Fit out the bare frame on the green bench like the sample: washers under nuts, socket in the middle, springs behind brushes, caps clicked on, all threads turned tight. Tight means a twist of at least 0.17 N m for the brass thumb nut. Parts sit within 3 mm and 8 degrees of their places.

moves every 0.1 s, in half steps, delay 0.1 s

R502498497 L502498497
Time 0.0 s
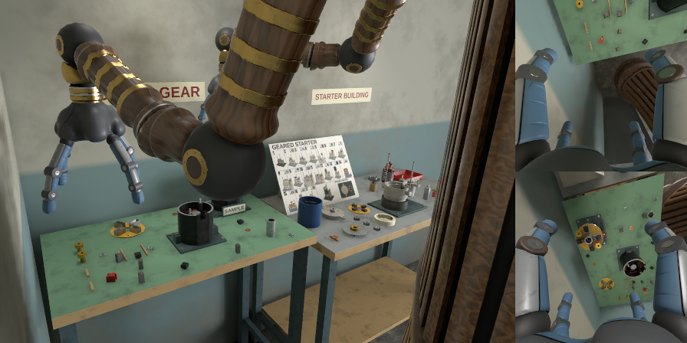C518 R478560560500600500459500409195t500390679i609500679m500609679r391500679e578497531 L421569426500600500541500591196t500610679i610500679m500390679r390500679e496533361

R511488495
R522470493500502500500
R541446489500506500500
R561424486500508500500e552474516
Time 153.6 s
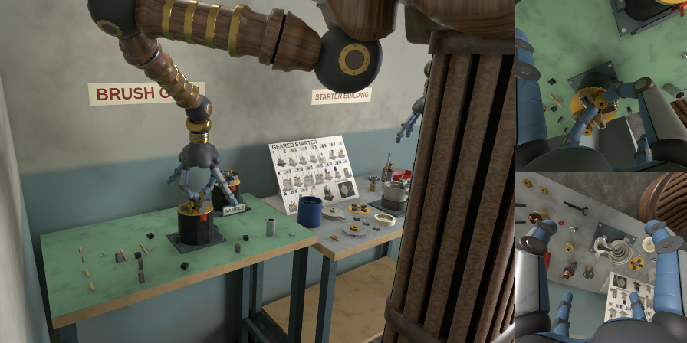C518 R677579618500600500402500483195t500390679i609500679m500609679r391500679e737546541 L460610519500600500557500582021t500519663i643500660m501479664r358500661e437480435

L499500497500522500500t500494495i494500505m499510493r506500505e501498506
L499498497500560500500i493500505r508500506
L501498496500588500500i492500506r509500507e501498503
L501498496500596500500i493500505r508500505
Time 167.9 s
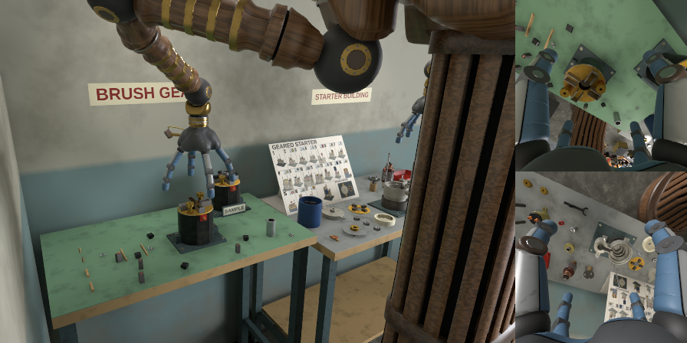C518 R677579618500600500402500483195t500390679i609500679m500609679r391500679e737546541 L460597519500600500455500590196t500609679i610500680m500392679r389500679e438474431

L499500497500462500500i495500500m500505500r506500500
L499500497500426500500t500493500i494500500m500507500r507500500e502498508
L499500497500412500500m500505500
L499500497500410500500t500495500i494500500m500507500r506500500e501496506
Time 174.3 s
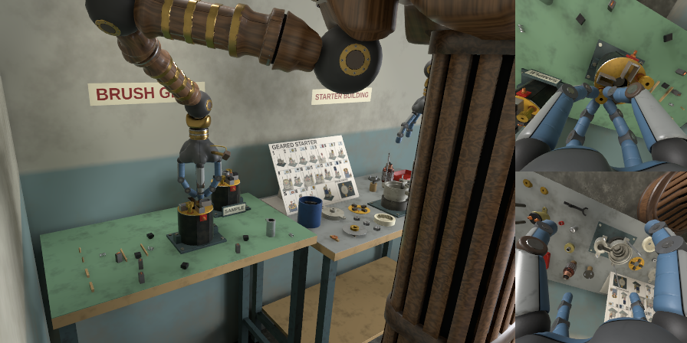C518 R677579618500600500402500483195t500390679i609500679m500609679r391500679e737546541 L460607518500600500510500401017t500518678i518499678m499482678r481501678e437479433

L498496499500596500500
L498496499500596500500e501500506
L499496497502596501500
L499496497502596501500e501498503
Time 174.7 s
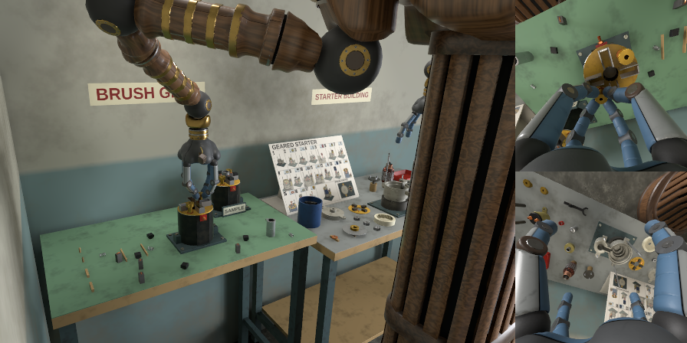C518 R677579618500600500402500483195t500390679i609500679m500609679r391500679e737546541 L460607518500600500442500419017t500518678i518500678m499482678r481501678e437479434

L499496497500596500500
L500496500499598502500e500498507
L500496500502598501500i468504477m503535475r533497477
L501496498502592501500e501498503
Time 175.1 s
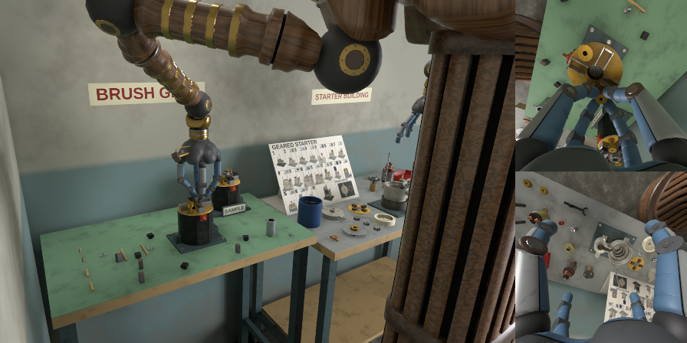C518 R677579618500600500402500483195t500390679i609500679m500609679r391500679e737546541 L460607518500600500402500479017t500518678i518499678m499482678r481501678e437479434

L499496497500560500500
hold
hold
Li468506477m505535474r533495476
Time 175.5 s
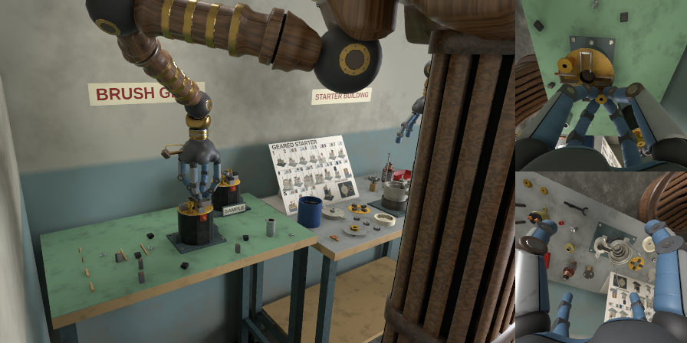C518 R677579618500600500402500483195t500390679i609500679m500609679r391500679e737546541 L460607518500600500401500514017t500518678i518499678m499482678r481501678e437479434

L501496498502502501500
L501496498502524501500
L500496500500552500500e501498503
L500496500500566500500
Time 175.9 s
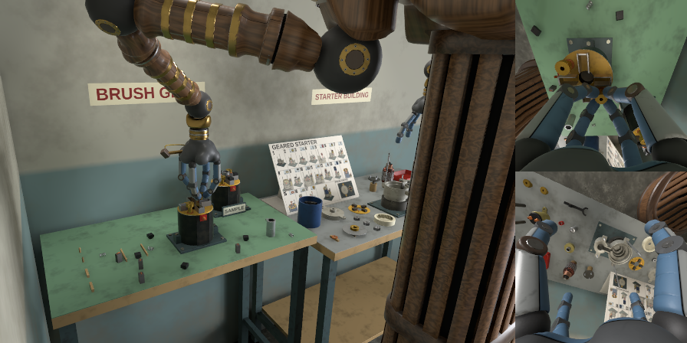C518 R677579618500600500402500483195t500390679i609500679m500609679r391500679e737546541 L460607518500600500404500526017t500518678i518499678m499482678r481501678e437479434

L501496498500568500500e501498503
L501496498500548500500
hold
Lt499476485i468508478m507535475r533493477
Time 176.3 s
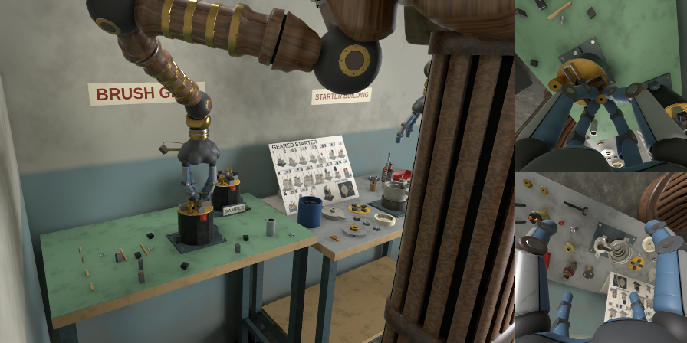C518 R677579618500600500402500483195t500390679i609500679m500609679r391500679e737546541 L460607518500600500421500561017t500518678i518498678m498482678r481502677e437479434

hold
L501496498501502498500
L501496498500520500500t499476485i468509477m508535474r533492477
L501496498500540500500
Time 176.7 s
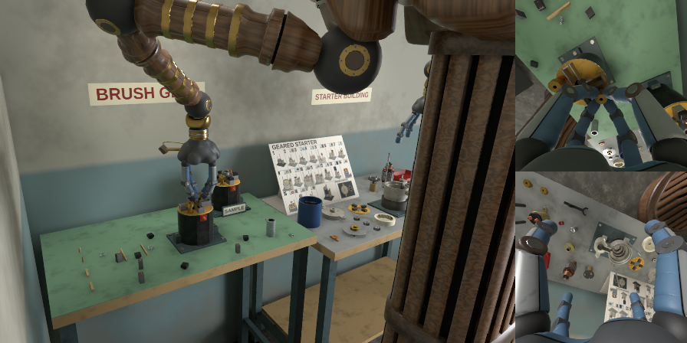C518 R677579618500600500402500483195t500390679i609500679m500609679r391500679e737546541 L460607518500600500422500563017t500518678i518498678m498482678r481502678e437479434

L501496498500536500500
Le501496503
hold
Lt499476485i468511477m509535474r533491477
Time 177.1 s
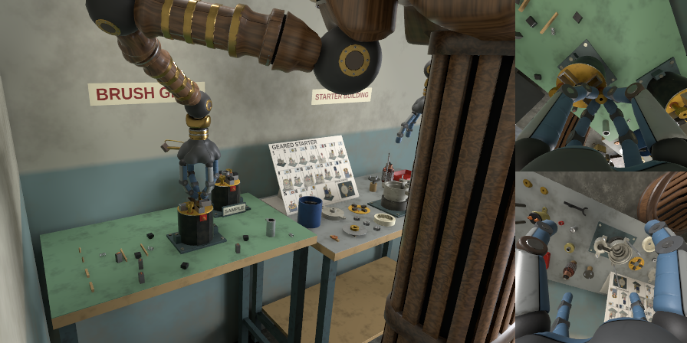C518 R677579618500600500402500483195t500390679i609500679m500609679r391500679e737546541 L460607518500600500435500576017t500518678i518498678m498482678r482502677e437479434

Lt499476485r533490477
L501496498500514500500t499476485m509535474
L501496498500528500500t499476485
L501496498500526500500t499476485i468511477
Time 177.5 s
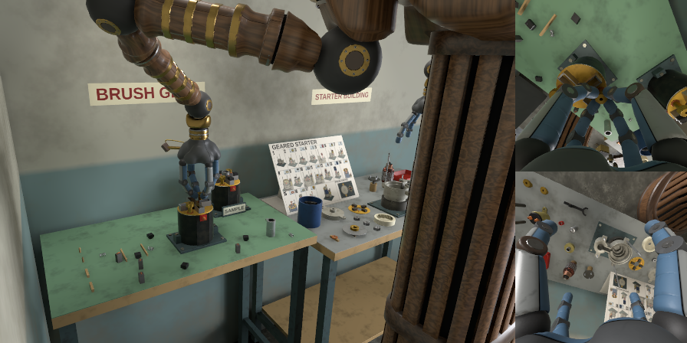C518 R677579618500600500402500483195t500390679i609500679m500609679r391500679e737546541 L460607518500600500440500580017t500518678i518499678m498482678r482502677e437479434

Lt499478487i469506479m505533477r531495479
L501496498503488499500t499490494i486504492m504515491r514496492
L501496498503466499500t500501500i500500501m501500500r500499500e501498503
L501496498500468500500t500501500i501500500m500499500r499500500
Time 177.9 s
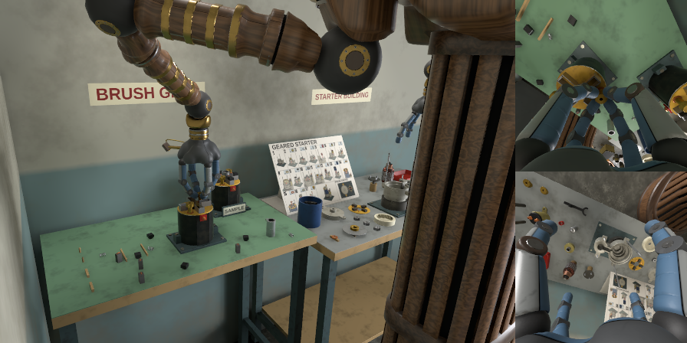C518 R677579618500600500402500483195t500390679i609500679m500609679r391500679e737546541 L460607518500600501440499580018t500519678i519499678m499481678r481501678e437480433

L499498497t500501500i501499500m499499500r499501500
Lt500502499i501499498m499499499r498501499
Lt500503499i502499499m499497499r497501499
L499498497500498500500i501500499m500498499r498500500
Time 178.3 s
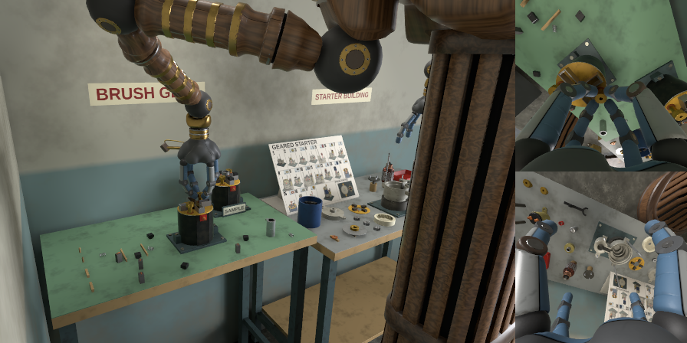C518 R677579618500600500402500483195t500390679i609500679m500609679r391500679e737546540 L460607519500600500432500573023t500521678i521499678m499479679r479502678e437479434

L499494497500470500500t500505501i506501500m500494500r494499501
L499486497500434500500i505501501m501495501e501494498
L499480497501412498500t500504501r496499501e504484498
L501474498501404498500e504482498
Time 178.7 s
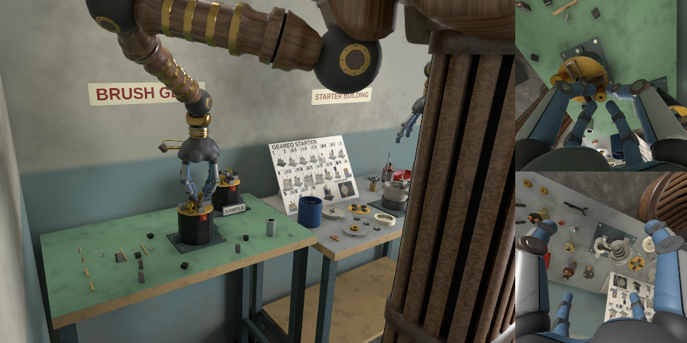C518 R677579618500600500402500483195t500390679i609500679m500609679r391500679e737546541 L460605519500600500412500547033t500526679i526499678m499474679r474501678e437478434

L501472496500402500500e504482498
L498480492500404500500r499499500e504486498
L499492487500404500500e502492497
L498498482500404500500e500496493
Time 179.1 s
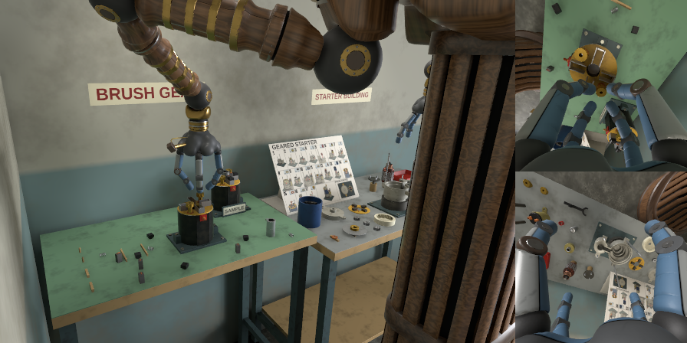C518 R677579618500600500402500483195t500390679i609500679m500609679r391500679e737546541 L460600518500600501403500476036t500528679i527499679m500473679r473500679e438474432

L494498477501406498500e502490489
L493498471501406498500e502490482
L494498467501404498500e503490478
L493500464499402497500e501492477
